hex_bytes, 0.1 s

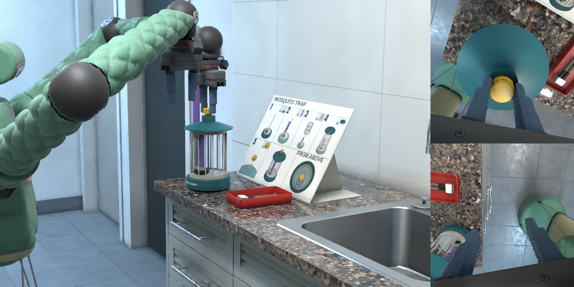R -88 206 1784, 0 100 0, -72 0 -70, 60. L -22 275 2068, 0 100 0, 66 0 -75, 29. Base. Camera 524, 0 18 98, 100 0 0

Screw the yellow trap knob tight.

80080080080080080073F800800800809800ADBFFF800800800
